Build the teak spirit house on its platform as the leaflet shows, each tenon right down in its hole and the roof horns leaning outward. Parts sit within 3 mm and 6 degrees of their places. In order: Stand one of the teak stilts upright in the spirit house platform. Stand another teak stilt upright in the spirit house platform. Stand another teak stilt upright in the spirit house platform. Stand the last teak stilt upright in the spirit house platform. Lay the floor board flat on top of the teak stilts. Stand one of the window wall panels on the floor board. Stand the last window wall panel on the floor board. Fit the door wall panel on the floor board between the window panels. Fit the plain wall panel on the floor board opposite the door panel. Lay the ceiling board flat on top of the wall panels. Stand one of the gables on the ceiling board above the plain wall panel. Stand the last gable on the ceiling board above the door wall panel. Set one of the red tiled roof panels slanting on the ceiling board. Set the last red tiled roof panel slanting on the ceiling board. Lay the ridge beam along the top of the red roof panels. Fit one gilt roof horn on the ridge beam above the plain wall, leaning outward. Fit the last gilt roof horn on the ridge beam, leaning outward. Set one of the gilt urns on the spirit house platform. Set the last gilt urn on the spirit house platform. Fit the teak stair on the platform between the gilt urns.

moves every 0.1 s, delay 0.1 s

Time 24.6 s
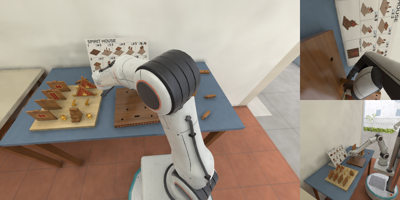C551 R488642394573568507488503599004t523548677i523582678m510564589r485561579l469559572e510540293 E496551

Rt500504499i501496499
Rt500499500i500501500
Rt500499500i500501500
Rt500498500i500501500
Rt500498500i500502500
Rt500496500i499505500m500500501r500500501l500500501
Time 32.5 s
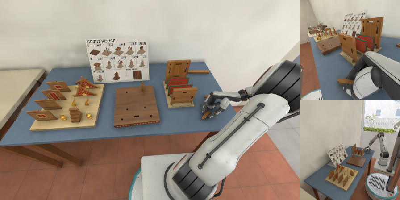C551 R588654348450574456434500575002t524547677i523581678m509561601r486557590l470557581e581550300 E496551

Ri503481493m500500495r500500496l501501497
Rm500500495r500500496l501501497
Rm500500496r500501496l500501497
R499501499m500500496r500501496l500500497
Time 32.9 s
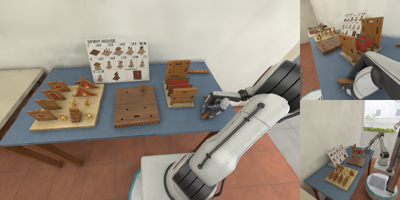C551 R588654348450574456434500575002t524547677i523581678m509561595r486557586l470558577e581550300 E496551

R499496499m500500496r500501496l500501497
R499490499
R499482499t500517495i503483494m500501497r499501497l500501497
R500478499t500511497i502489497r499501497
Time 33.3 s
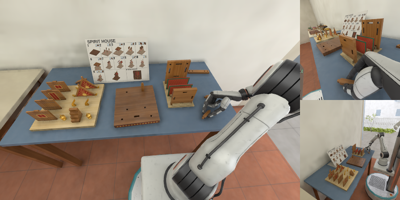C551 R588650348450575456434500575003t523548677i523581678m510562591r486558582l470559574e579549299 E496551

R500480500t500509497i501491497m500502498r499502498
R499484500t500511497i501489496
R499490500t500509498i501490497m500501499r500502499
Rr500502499
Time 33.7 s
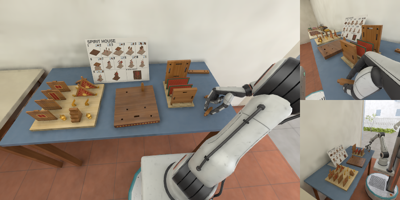C551 R588644348450575456434500575004t523547677i523581678m510564589r486560580l469559572e577546297 E496551

hold
Rt501510497
hold
hold
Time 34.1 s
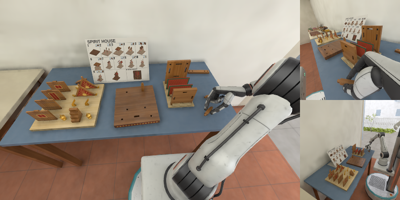C551 R588644348450575456434500575004t523547677i522582679m510564589r486561579l469559572e577547297 E496551

R499500499
R498500499
hold
hold
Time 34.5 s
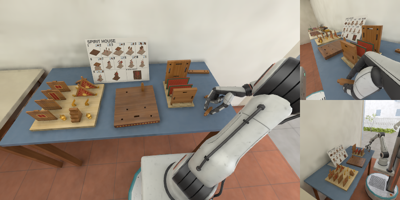C551 R588644348450575456434500575004t523547677i522582679m510564589r486561579l469559572e577547297 E496551

hold
R495486499501501497500
R489472499502502495500
R476465500504503492500t502512497i502489496
R463465500505503490500t502515496i503486495
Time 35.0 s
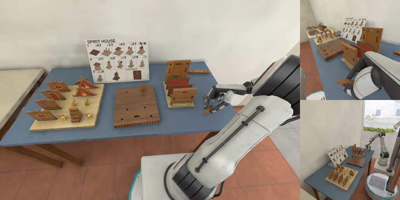C551 R585637348453578458435502576004t523547677i522582679m510564589r486561579l469559572e568540290 E496551

R453471500506504488500t502517495i503484494
R448479500506504487500t502519494i503481493
R446486501507505487500t502520494i503480493
R446490501508505487500
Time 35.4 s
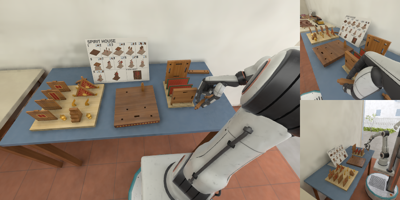C551 R565626350467589467440507580004t523548676i523581678m510564589r486561579l469559572e544530271 E496551

R446493501508505486500
R446494503508505486500
R448494505508506486500
R453495507508505487500
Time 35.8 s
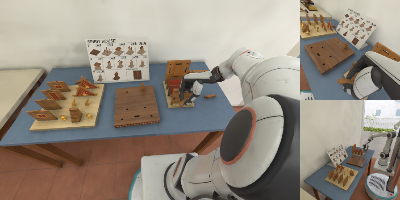C551 R543624352486597478448511585003t523548677i523581679m510564589r486561579l469559572e532532247 E496551

R460496507508504489500
R462497508507504489500
R465497509507504490500
R467497510507504490500
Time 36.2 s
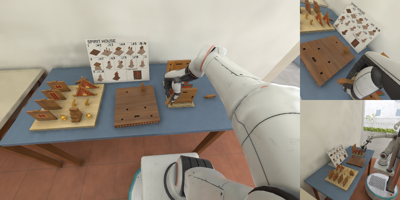C551 R526622356503599487456513589003t523548677i523581679m510564589r486561579l469559572e537534236 E496551

R467497511506504490500
R466497512506503490500
R464498514507503490500
R461498516507504488500
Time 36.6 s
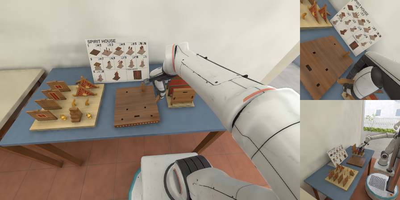C551 R512621362519598495464512592003t523548677i523581679m510564589r486561579l469559572e546533240 E496551

R457497519507505487500
R453497522508505486500
R452498524509504485500
R451499526509504485500
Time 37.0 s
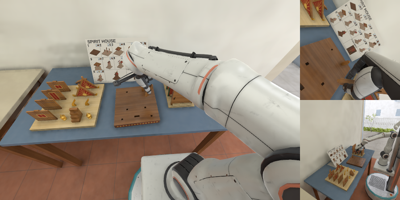C551 R494620371538592503473508596003t523548677i523581679m510564589r486561579l469559572e540530260 E496551

R452500527508505486500
R454502526507505487500
R454504526506504487500
R457510524506503487500
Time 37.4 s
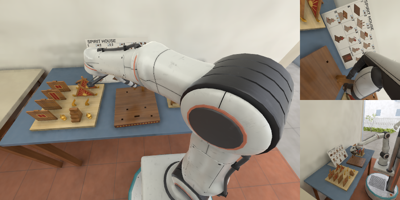C551 R474619382557582509481503598003t523548677i523581679m510564589r486561579l469559572e519534280 E496551

R463524521506504487500
R473536516505504489500t503520493
R488537509504502492500
R499528502
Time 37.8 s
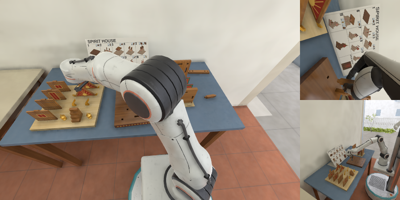C551 R460630391571570510487498599003t524549676i523582679m510564589r486561579l469559572e499545293 E496551

R503514499501500499500
R503504499t502518494
Rt502516495i502482493
Rt501510497i501488496
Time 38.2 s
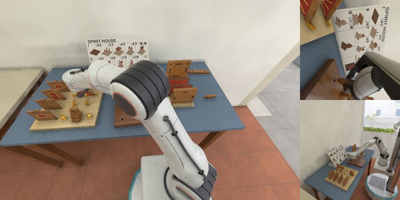C551 R460635391573568511487497599003t525549676i523582679m510564589r486561579l469559572e497546294 E496551

Rt501508498i501490497
Ri501491497
R502499500
hold
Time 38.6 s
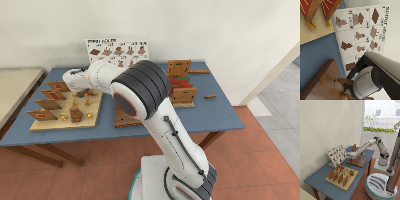C551 R461636391572568511487497599004t525547677i522582678m510564589r486561579l469559572e497546294 E496551

hold
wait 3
R502498499498497499500
R502497499496495499500
R501499499495495499500t500510497i502490497
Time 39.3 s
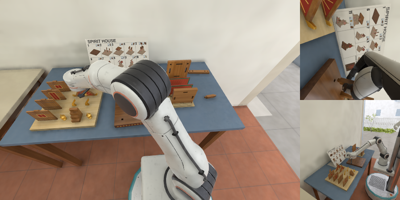C551 R461635391573567512485499599004t525547677i522582678m510564589r486561579l469559572e498545294 E496551

R501501499496496500500i501491497
R501501499497498500500t500511497i502489496
Rt500513496i502487495
Rt499509498i501490497
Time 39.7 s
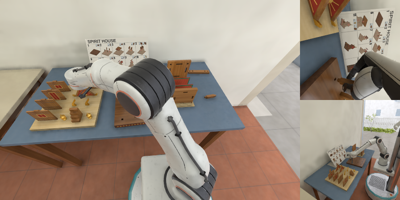C551 R461636391573567512480505598004t525548676i523581678m510564589r486561579l469559572e499545294 E496551

hold
hold
R501501499
R500504499
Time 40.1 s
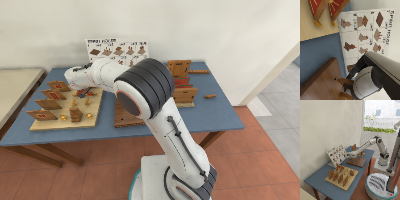C551 R461636391573568512480505598004t524547677i522582678m510564589r486561579l469559572e499545294 E496551

R500505499500501500500
R501504499
R501503500
R501503500
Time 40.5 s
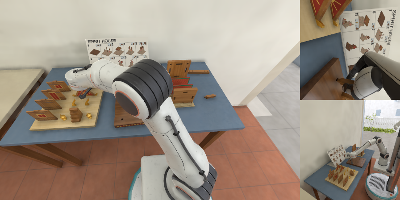C551 R461638391573568511481505598004t524547677i522582678m510564589r486561579l469559572e498546294 E496551

R501502499
R501502499
R501502499
R501504499
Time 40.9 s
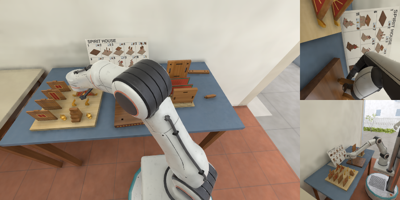C551 R461640391573568511481505598004t524547677i522582678m510564589r486561579l469559572e498546295 E496551

R501504499
R501505499
R501505499
R501504499
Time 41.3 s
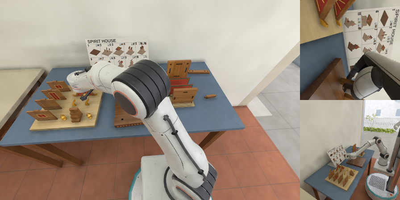C551 R461642391573568511481505598004t524547677i522582678m510564589r486561579l469559572e497547295 E496551

R501499499t501512497i502488496
Ri502487496
R502498500
hold
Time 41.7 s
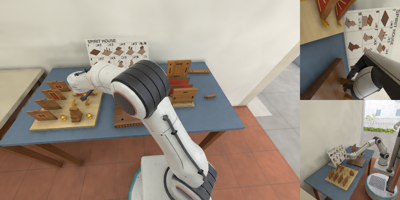C551 R461642391573568511481505598004t524548677i522582678m510564589r486561579l469559572e497547295 E496551

hold
hold
Rt500508498i501492498
Rt500502500i500498500
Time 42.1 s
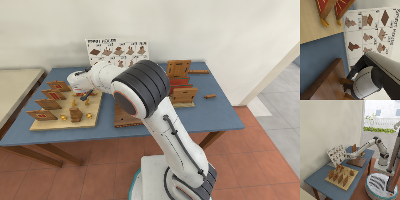C551 R461642391573568511481505598004t523548677i522582679m510564589r486561579l469559572e497547295 E496551

Rt500499500i500501500
Rt500498500
Ri500502499
Rt500498500
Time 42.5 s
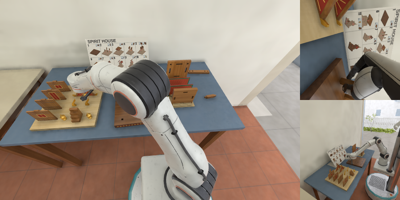C551 R461642391573568511481505598007t523545677i522583679m510564589r486561579l469559572e497547295 E496551

Rt500494500i499509500m500500503r500499502l500499502
Rt499492500i499510500m500496506r500495505l501496504
Rt499496500m499500507r500497508l501497507
Rt499499500m499500505r500499505l501499504
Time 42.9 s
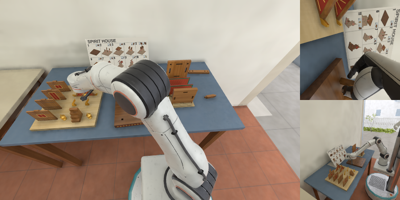C551 R461642391573568511481505598018t523538677i522593678m510561595r486557585l469556577e497547295 E496551

Rm499503507r500500503l501500503
Ri500499500r500500503l500500502
Rl500500502
Rm500500503r500500503l500500502
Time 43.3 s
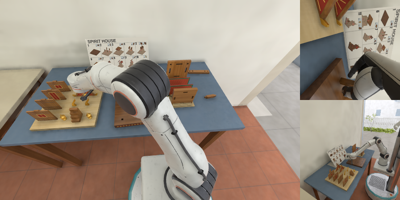C551 R461642391573568511481505598019t522539677i522594678m509564601r486557589l469556580e497547295 E496551

Rr500500503l501500502
Rm500499502r500500503l501500502
Rm500499502r500500503l501500503
R498496499t499497500i499503500
R492487498t499495500i499505500m500499502
R487476497
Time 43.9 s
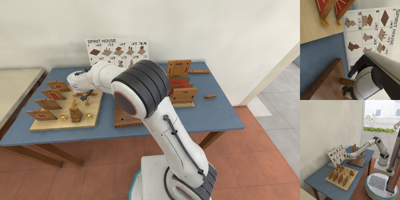C551 R460641391573568511481505598021t522537677i521596678m509562605r486557594l470556584e497547295 E496551

R486465497500500502500
R495461497499500504500i500501500
R521465497499500507500
R547475497498501509500
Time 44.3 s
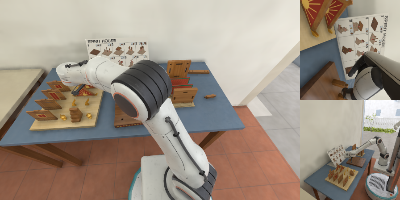C551 R459625390569572511480504598025t521534677i521599678m509562606r486557594l470556585e503542291 E496551

R561483497498501511500
R565487497498501512500
R564490496498500513500
R566491496498500514500
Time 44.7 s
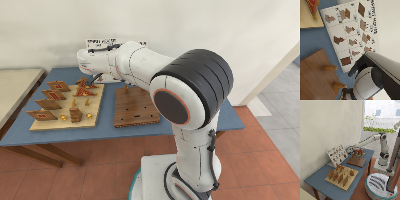C551 R481621389557581508480504598025t521534677i521599678m509562606r486557594l470556585e525532278 E496551

R567492496497501515500
R565492497497501515500
R563492497498501514500
R562493497498501514500
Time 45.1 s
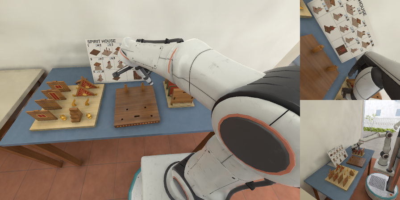C551 R508618387538593504479504598025t521534677i521599678m509562606r486557594l470556585e539530260 E496551

R556494498498501513500
R549495498498501512500
R545495498498501511500
R542496498498500510500
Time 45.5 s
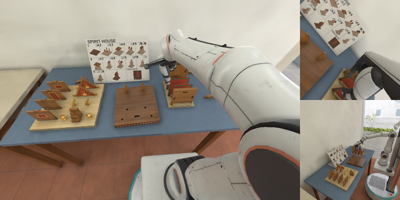C551 R533616386516599501480503598025t521534677i521599678m509562606r486557594l470556585e539531252 E496551

R540496498498500509500
R541496498498501509500
R546496499498501511500
R550496499498500512500
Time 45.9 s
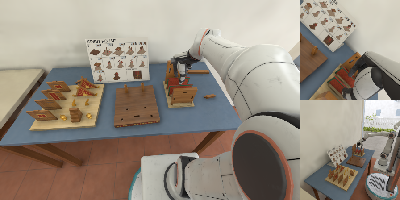C551 R548615385503600499480502598025t521534677i521599678m509562606r486557594l470556585e536530256 E496551

R555496498498500512500
R558496498497500513500
R561497498497501514500
R564499498496501514500
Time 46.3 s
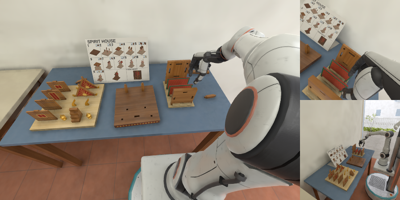C551 R571613384483598496479500598025t521534677i521599678m509562606r486557594l470556585e543530270 E496551

R566503497496500513500
R566510497496500513500
R560523497497500513500
R550536498497500512500
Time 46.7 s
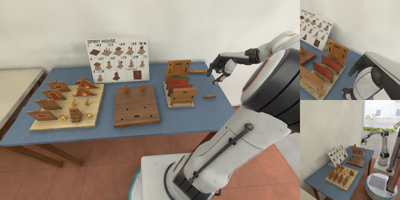C551 R598615382463593493480499598025t521534677i521599678m509562606r486557594l470556585e563537287 E496551

R531550499497500511500
R512556500497500509500
R501549500498500506500
R498536499499500504500
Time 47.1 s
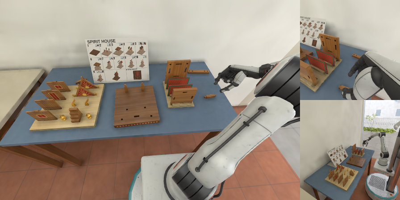C551 R609637382447584490480499598025t521534677i521599678m509562606r486557594l470556585e579547296 E496551

R498519499
hold
R499499499
hold
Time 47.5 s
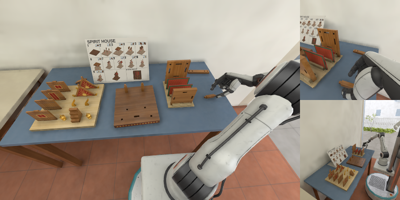C551 R609642382446584490480499598025t521534677i521599678m509562606r486557594l470556585e581549298 E496551

hold
hold
R498499500
R497499500
hold
